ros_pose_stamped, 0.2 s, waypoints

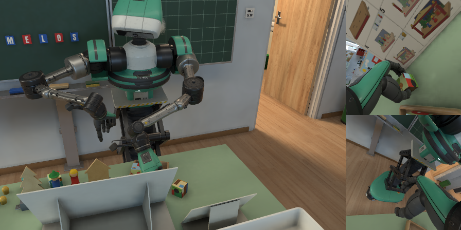R 338 -220 139, -1 2 -100, -93 36 2, 56, tips 15 11 124, 24 82 126, 7 82 125, -10 41 66, -22 39 60. L 592 -63 38, 0 29 -96, -100 1 0, 42, tips 15 -19 124, 24 -75 125, 6 -75 125, -10 -40 65, -21 -39 59. Camera 1440 -246 772, -85 26 -45, 28 96 1
right_pose: {position: {x: 0.3376, y: -0.2202, z: 0.1390}, orientation: {x: 0.566, y: -0.824, z: -0.010, w: 0.001}}
right_gripper: {position: 0.0558}
right_thumb: {thumb_x: 0.0150, thumb_y: 0.0114, thumb_z: 0.1244}
right_index: {index_x: 0.0238, index_y: 0.0821, index_z: 0.1255}
right_middle: {middle_x: 0.0066, middle_y: 0.0822, middle_z: 0.1255}
right_ring: {ring_x: -0.0100, ring_y: 0.0405, ring_z: 0.0660}
right_little: {little_x: -0.0216, little_y: 0.0387, little_z: 0.0595}
left_pose: {position: {x: 0.5924, y: -0.0635, z: 0.0378}, orientation: {x: -0.696, y: 0.703, z: 0.103, w: 0.105}}
left_gripper: {position: 0.0418}
left_thumb: {thumb_x: 0.0152, thumb_y: -0.0185, thumb_z: 0.1242}
left_index: {index_x: 0.0239, index_y: -0.0754, index_z: 0.1255}
left_middle: {middle_x: 0.0061, middle_y: -0.0754, middle_z: 0.1250}
left_ring: {ring_x: -0.0098, ring_y: -0.0401, ring_z: 0.0653}
left_little: {little_x: -0.0212, little_y: -0.0391, little_z: 0.0588}

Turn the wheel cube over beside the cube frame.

right_pose: {position: {x: 0.3369, y: -0.2199, z: 0.1397}, orientation: {x: 0.565, y: -0.825, z: -0.007, w: -0.001}}
right_gripper: {position: 0.0559}
right_thumb: {thumb_x: 0.0151, thumb_y: 0.0113, thumb_z: 0.1244}
right_index: {index_x: 0.0238, index_y: 0.0822, index_z: 0.1255}
right_middle: {middle_x: 0.0065, middle_y: 0.0823, middle_z: 0.1255}
right_ring: {ring_x: -0.0101, ring_y: 0.0406, ring_z: 0.0655}
right_little: {little_x: -0.0214, little_y: 0.0387, little_z: 0.0595}
left_pose: {position: {x: 0.5857, y: -0.0511, z: 0.0578}, orientation: {x: -0.679, y: 0.726, z: 0.079, w: 0.076}}
left_gripper: {position: 0.0261}
left_thumb: {thumb_x: 0.0159, thumb_y: -0.0301, thumb_z: 0.1226}
left_index: {index_x: 0.0229, index_y: -0.0694, index_z: 0.1242}
left_middle: {middle_x: 0.0061, middle_y: -0.0700, middle_z: 0.1235}
left_ring: {ring_x: -0.0098, ring_y: -0.0401, ring_z: 0.0610}
left_little: {little_x: -0.0202, little_y: -0.0402, little_z: 0.0546}
